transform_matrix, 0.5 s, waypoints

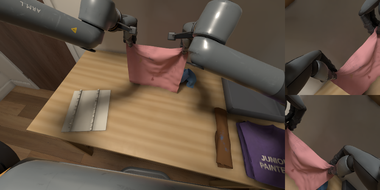R 569 -89 272, 22 -2 -98, 97 5 22, 0, tips 16 39 125, 24 53 126, 6 50 126, -13 48 121. L 588 120 270, 20 -3 -98, -95 23 -20, 0, tips 15 -38 125, 24 -52 125, 6 -51 126, -13 -47 121. Base. Head 8 55. Camera 122 10 579, 57 8 -82, 14 -99 0
right matrix: -0.047 0.974 0.220 0.569 0.998 0.053 -0.021 -0.089 -0.032 0.219 -0.975 0.272; gripper: 0.000; thumb: 0.016 0.039 0.125; index: 0.024 0.053 0.126; middle: 0.006 0.050 0.126; ring: -0.013 0.048 0.121
left matrix: -0.233 -0.951 0.203 0.588 -0.972 0.231 -0.031 0.120 -0.017 -0.205 -0.979 0.270; gripper: 0.000; thumb: 0.015 -0.038 0.125; index: 0.024 -0.052 0.125; middle: 0.006 -0.051 0.126; ring: -0.013 -0.047 0.121
base: 0.000 0.000 0.000
head: 0.139 0.961

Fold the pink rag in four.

right matrix: -0.048 0.975 0.218 0.569 0.998 0.053 -0.021 -0.089 -0.032 0.217 -0.976 0.272; thumb: 0.018 0.057 0.118; index: 0.023 0.042 0.122; middle: 0.006 0.043 0.123
left matrix: -0.231 -0.951 0.206 0.588 -0.973 0.231 -0.021 0.121 -0.028 -0.205 -0.978 0.272; thumb: 0.019 -0.057 0.119; index: 0.023 -0.042 0.122; middle: 0.006 -0.045 0.123; ring: -0.012 -0.047 0.121
base: 0.000 0.000 -0.001
